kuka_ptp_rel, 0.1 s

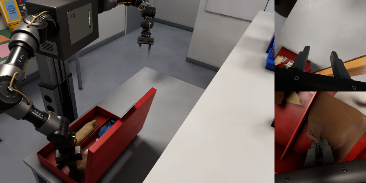R joints 71 67 -124 99 -36 -14 -8, 359 -486 34, 6 4 -100, 82 57 7, 11. L joints 82 75 -92 129 -61 0 72, 392 340 260, 13 -38 -91, 94 35 -1, 49. Torso joints 886. Base. Camera 802 -933 941, -26 76 -60, 93 37 7

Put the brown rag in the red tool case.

; hold
